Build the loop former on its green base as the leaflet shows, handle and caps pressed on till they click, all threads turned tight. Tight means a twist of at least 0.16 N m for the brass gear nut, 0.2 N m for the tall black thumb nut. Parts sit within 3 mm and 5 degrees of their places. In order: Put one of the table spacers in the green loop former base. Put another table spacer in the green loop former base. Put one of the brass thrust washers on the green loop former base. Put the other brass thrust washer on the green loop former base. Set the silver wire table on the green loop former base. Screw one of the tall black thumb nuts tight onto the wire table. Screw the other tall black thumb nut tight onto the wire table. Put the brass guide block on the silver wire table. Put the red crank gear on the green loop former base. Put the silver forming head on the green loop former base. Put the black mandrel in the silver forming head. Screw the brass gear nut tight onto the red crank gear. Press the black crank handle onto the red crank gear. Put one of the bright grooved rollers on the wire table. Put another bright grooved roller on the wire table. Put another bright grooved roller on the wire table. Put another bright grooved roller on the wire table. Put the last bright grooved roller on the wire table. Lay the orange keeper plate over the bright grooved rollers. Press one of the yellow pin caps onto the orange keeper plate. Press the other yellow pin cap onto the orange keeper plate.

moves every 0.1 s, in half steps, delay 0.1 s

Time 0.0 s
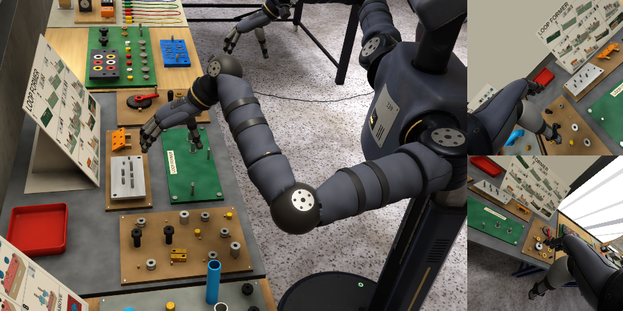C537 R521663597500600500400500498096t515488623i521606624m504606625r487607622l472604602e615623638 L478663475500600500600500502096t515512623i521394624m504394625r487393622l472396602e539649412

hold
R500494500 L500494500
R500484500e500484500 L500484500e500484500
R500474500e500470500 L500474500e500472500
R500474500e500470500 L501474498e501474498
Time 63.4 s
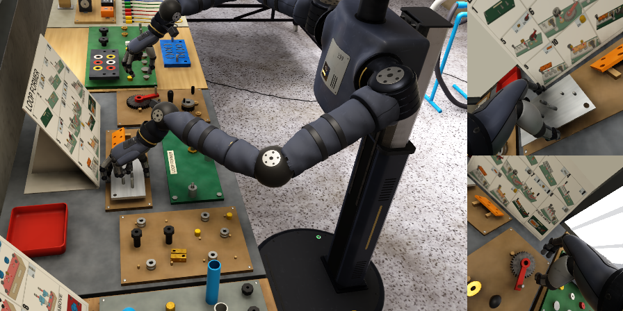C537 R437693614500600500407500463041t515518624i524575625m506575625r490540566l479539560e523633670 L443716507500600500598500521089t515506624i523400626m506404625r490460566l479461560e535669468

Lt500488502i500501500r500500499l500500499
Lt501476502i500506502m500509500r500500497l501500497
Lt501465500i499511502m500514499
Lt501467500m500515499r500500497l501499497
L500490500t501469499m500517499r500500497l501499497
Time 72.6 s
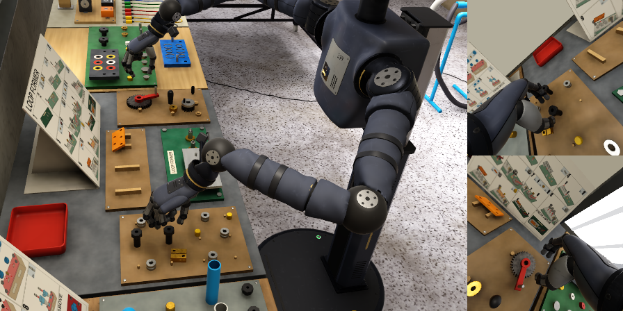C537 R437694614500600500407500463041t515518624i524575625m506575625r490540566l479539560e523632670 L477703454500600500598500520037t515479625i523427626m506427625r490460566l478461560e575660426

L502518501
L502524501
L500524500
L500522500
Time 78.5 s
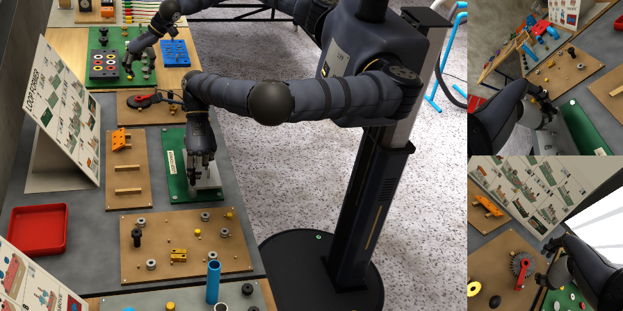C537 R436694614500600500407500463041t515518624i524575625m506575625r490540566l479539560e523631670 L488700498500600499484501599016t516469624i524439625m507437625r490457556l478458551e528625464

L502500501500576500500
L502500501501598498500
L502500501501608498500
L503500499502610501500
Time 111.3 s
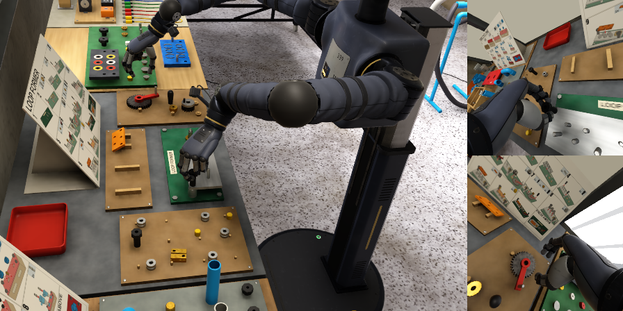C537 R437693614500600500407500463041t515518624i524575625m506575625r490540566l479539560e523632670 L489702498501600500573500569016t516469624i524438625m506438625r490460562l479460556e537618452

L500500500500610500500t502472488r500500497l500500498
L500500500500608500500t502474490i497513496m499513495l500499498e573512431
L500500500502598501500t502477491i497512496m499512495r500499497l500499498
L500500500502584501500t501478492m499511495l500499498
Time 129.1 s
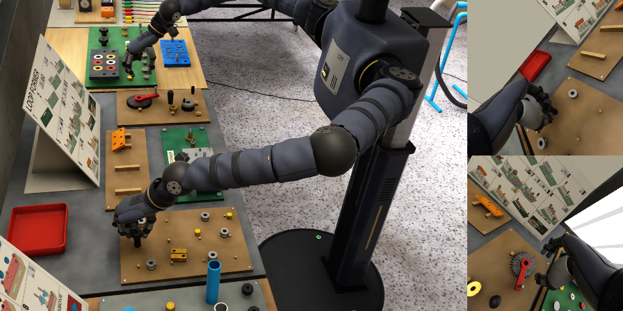C537 R436693614500600500407500463041t515518624i524575625m506575625r490540566l479539560e523632670 L459710450500600500599500485017t515471624i524439626m506438625r490460563l479461557e555630432

L503444508500496500500
R502500501 L507424518500490500500r500500497l500500498
L517422536500480500500t502484495r500499497l500500498
L527440559501468498500t502482495i499510497m500508497l500500498e510452502
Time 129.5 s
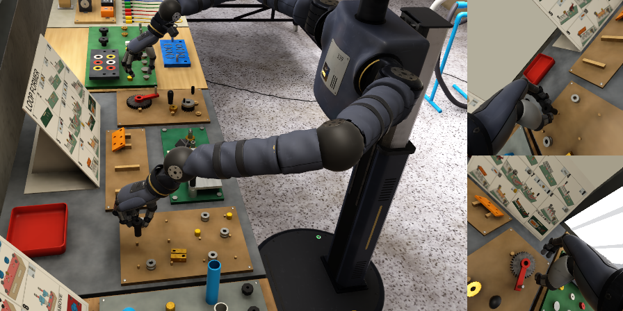C537 R436694614500600500407500463041t515518624i524575625m506575625r490540566l479539560e523632670 L460697453499600500600501490017t514471624i523440625m506438625r490460560l479460554e558621431

L532462577499460497500t503479493i498511496m500509496r500499498l500499498e498462510
L535480587500454500500t503478493m499510496r500499498e483470519
L535492591500450500500e470472529
L538498595500450500500i498512496r500499499l500499499e457478538
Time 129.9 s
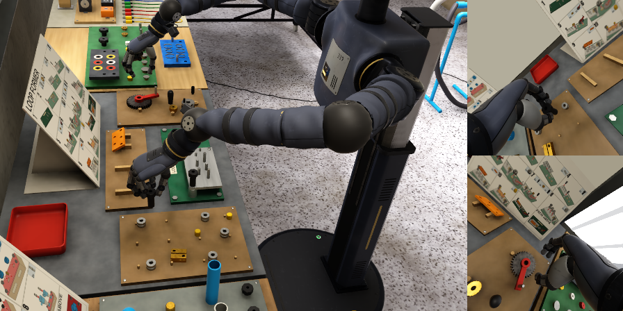C537 R437694614500600500407500463041t515518624i524575625m506575625r490540566l479539560e523632670 L467690467500600500599500515017t514471624i524440625m506438625r490459557l478460552e557616433

L538498595500450500500m500509496r500499499e446482549
L539500593500450500500e441484557
L540500595501450498500e436488568
L540502595501450498500e434492578
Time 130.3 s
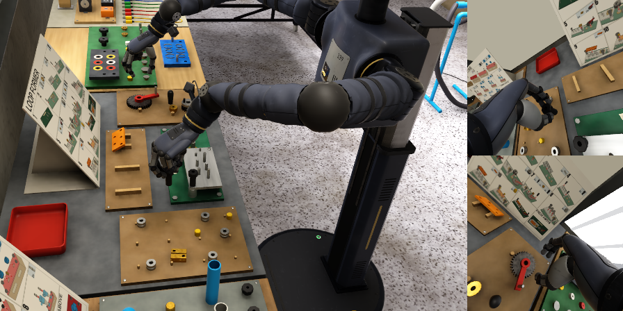C537 R437693614500600500407500463041t515518624i524575625m506575625r490540566l479539560e523632670 L475690486499600500587501550016t514471624i524440626m506438625r490458556l478459551e547611442

L540502595501450498500e435496585
L540502595501450498500e439500591
L540502595501450498500e445506594
L540500595501450498500e450512596
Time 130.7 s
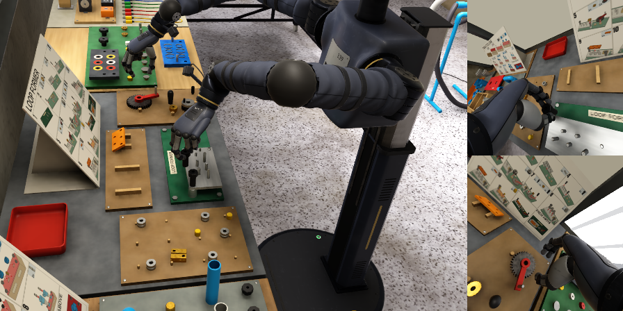C537 R436694614500600500407500463041t515518624i524575625m506575625r490540566l479539560e523632670 L483690506499600500563501578016t514471624i524440626m506438625r490458556l478459551e534610460

L540502593501450498500e456516597
L540506593500450500500e463522595
L536510587500454500500e471524594
L531518574497462501500e476542577
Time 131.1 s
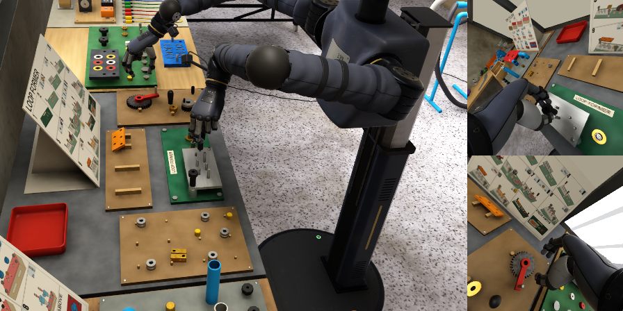C537 R436694614500600500407500463041t515518624i524575625m506575625r490540566l479539560e523632670 L492690526499600500531501595016t514471624i524440626m506438625r490458556l478459551e525613481

L524526556497470503500e481564550
L514530532497482503500e486568527
L507526514497492503500e493550512
L503514503
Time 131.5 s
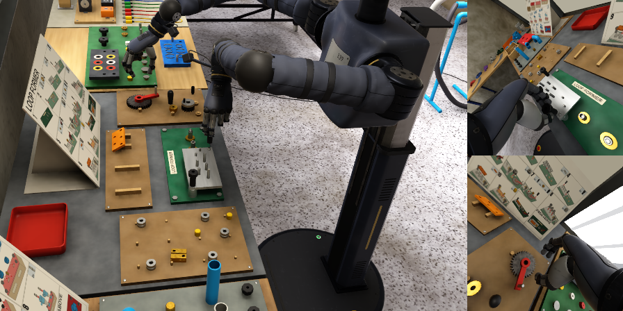C537 R437694614500600500407500463041t515518624i524575625m506575625r490540566l479539560e523632670 L497695538498600497509503600016t514471624i524440626m506438625r490458556l478459551e521625493

hold
hold
hold
L496504498501500498500
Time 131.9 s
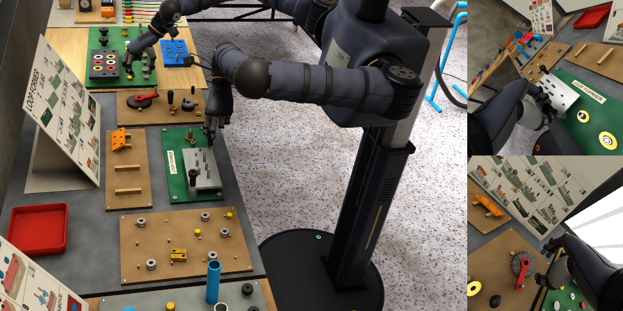C537 R437694614500600500407500463041t515518624i524575625m506575625r490540566l479539560e523632670 L498697539497600496508504600016t514471624i524440626m506438625r490458556l478459551e520628494

L495506496502500494500e499520491
L497508497e499528491
L499508497e500522496
L498506499e500520496
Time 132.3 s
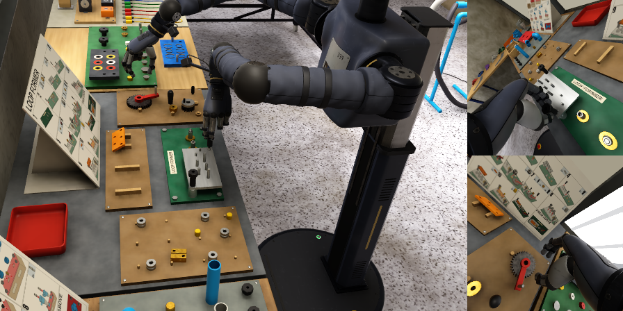C537 R437694614500600500407500463041t515518624i524575625m506575625r490540566l479539560e523632670 L497698538500600497508503600016t514471624i524440626m506438625r490458556l478459551e520631492

L500506500e499520497
L500508500e501514498
L500510500e500510500
L500506500e501506498
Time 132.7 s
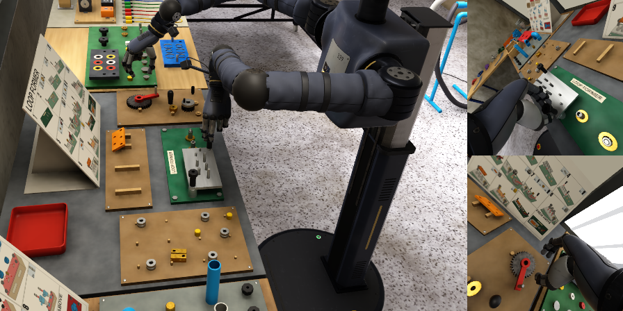C537 R437694614500600500407500463041t515518624i524575625m506575625r490540566l479539560e523632670 L497700538500600497508503600016t514471624i524440626m506438625r490458556l478459551e520635492

hold
hold
hold
L502500501504504500500t503475492i498514495m500511495
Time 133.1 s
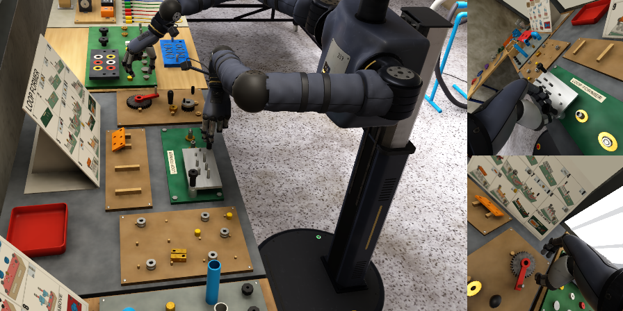C537 R437693614500600500407500463041t515518624i524575625m506575625r490540566l479539560e523632670 L497700538500600497508503600016t514471624i524440626m506438625r490458556l478459551e520636492

L502500501506510501500t504470488i497517493m500514493
Re500500500 L502500501504528500500t504469488i497518493e503510477
L502500501503550499500r499499500
L500500500501576498500
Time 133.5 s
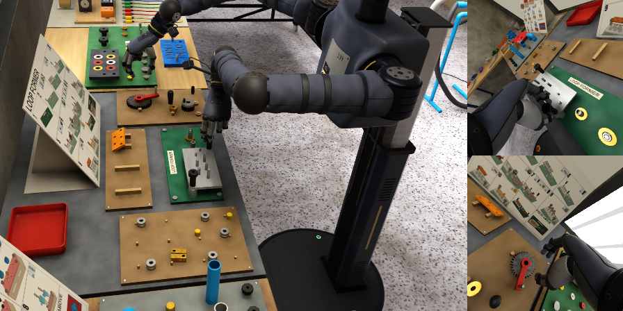C537 R437694614500600500407500463041t515518624i524575625m506575625r490540566l479539560e523632670 L497700538500600500518500598016t515470624i524440626m507438625r490458556l478459551e521636489

L500500500500598500500
L502500501500608500500
L500500500500608500500e523462425
L500500500500608500500
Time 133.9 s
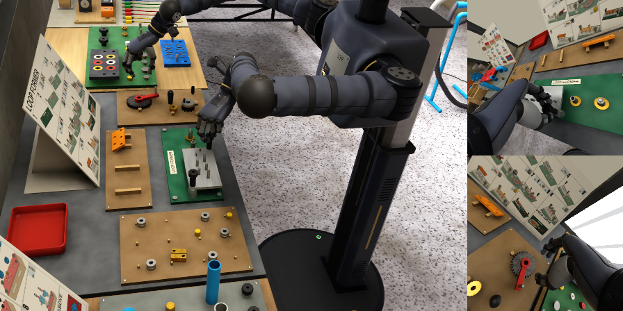C537 R437694614500600500407500463041t515518624i524575625m506575625r490540566l479539560e523632670 L497700538500600500574500567016t514470624i525441625m507438625r489457556l478459551e523631478

L500500500500608500500e539472410
L501500498500608500500
L501500498500608500500t505468487e547476420
L501502498502602501500
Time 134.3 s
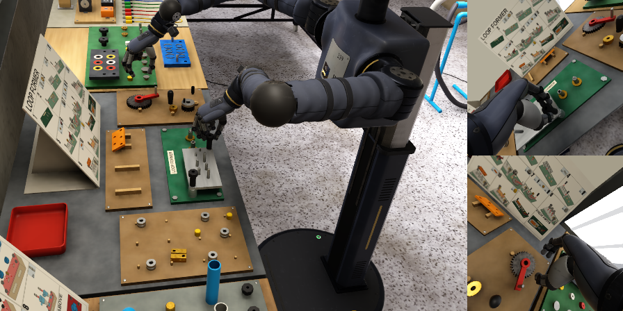C537 R437693614500600500407500463041t515518624i524575625m506575625r490540566l479539560e523632670 L497700539500600499600500494016t514471624i525441625m507439625r489457556l478459551e530625461

L501502498501596498500e533466460
L501502498501580498500
R500500500 L499502497503562499500e510456502
L499502497503550499500
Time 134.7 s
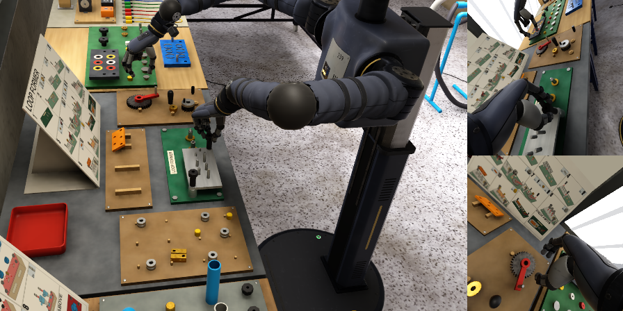C537 R437693614500600500407500463041t515518624i524575625m506575625r490540566l479539560e523632670 L497700539500600499572499431015t514470624i525441626m507438625r489457556l478459551e537618452

L499500497500544500500t506469487i495517492e501482509
L499500497500544500500e500528489
L498502499500550500500e500576474
L498502499500556500500e500600474
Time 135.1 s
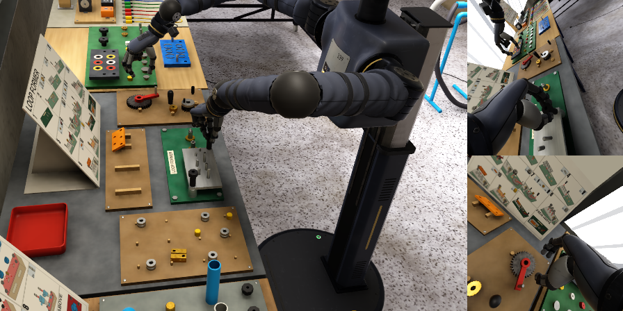C537 R437693614500600500407500463041t515518624i524575625m506575625r490540566l479539560e523632670 L497700539500600500540500408016t516470624i524440625m507438625r489457556l478459551e537620451

Re498500499 L499500497500560500500e499604487
L499500497500568500500e494600504
L499502497500586500500
L499502497500602500500
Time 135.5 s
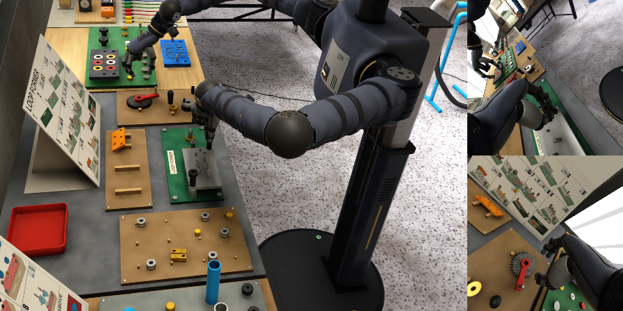C537 R436693614500600500407500463041t515518624i524575625m506575625r490540566l479539560e523632670 L497700539500600500502500400016t517470624i524439625m507439625r489457556l478459551e537636449

L500502500500608500500
L500502500500610500500e450510592
L500502500498610499500
L500500500497610501500t502470487i497519492m499514494
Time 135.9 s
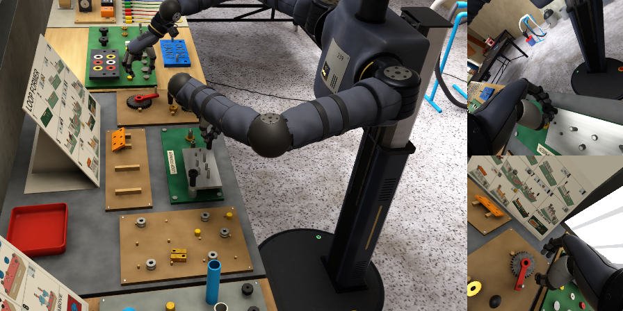C537 R436694614500600500407500463041t515518624i524575625m506575625r490540566l479539560e523632670 L497700539500600501432501427016t517470624i524439625m507439625r489457556l478459551e529644464

L500500500499610502500e469488593
L498500499499610502500
L498500499497610501500
L500500500497592501500
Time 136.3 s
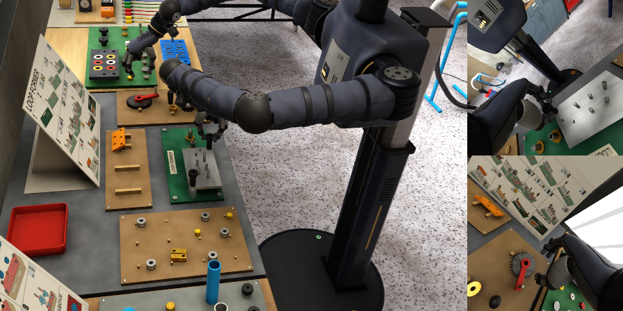C537 R436693614500600500407500463041t515518624i524575625m506575625r490540566l479539560e523632670 L497700538500600502400500498015t516470624i526440625m507439625r489457556l478459551e522642483

L500500500497552501500
hold
hold
hold
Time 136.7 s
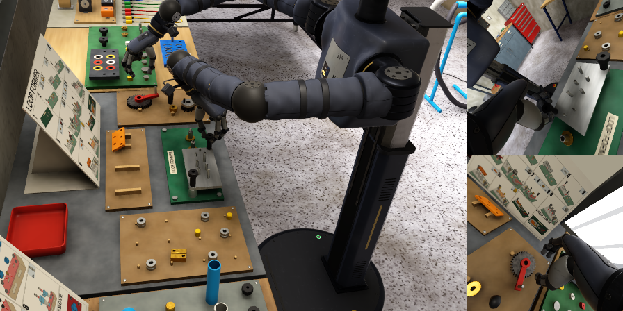C537 R436694614500600500407500463041t515518624i524575625m506575625r490540566l479539560e523632670 L497700538501600501408501540015t516470624i526440625m507439625r489457556l478459551e521641490

L500500500499494502500t501481494i496511496m499508497
L500500500499486502500t500497499i499502499m500502499
L500500500499468502500t500501500i500499500m500499500e502500486
L500500500500450500500t501502500i501498500m500498500e501488478
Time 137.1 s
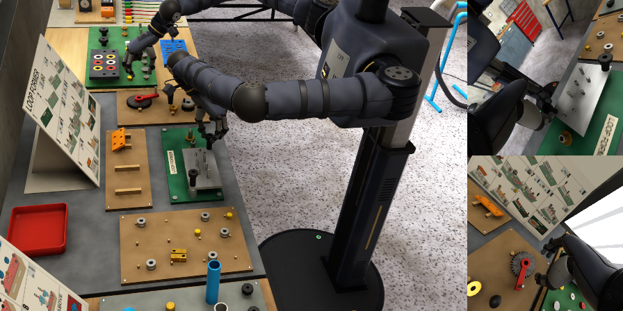C537 R437694614500600500407500463041t515518624i524575625m506575625r490540566l479539560e523632670 L497700538500600500406500535017t516471624i525439625m507438625r489457556l478459551e521642490

L498500499500424500500t501503500i501497500m500497500
L498500499500402500500t501505500i500492500m500494500r500501501l500501501e513502434
L501500498502394501500t500504500i500492500m500494500r500500503l501502503
L501500498502392501500t499501500i498495500m500497500r500502506l501502505
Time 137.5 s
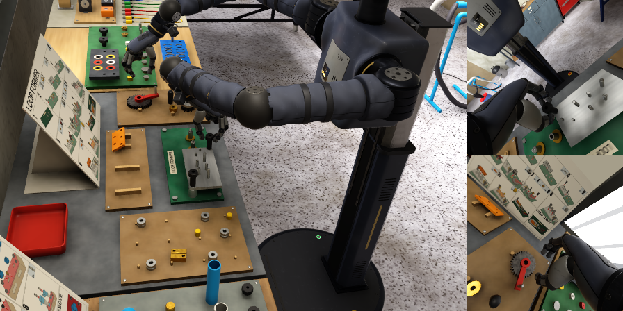C537 R436694614500600500407500463041t515518624i524575625m506575625r490540566l479539560e523632670 L497700539500600499401500483025t516475624i526435625m507434625r489457556l478459551e522641481

L501500498502392501500i498499500r500501503
L501500498500392500500r501503504
L500500500502392501500r500501505l500500502e550494408
L502500501502394501500
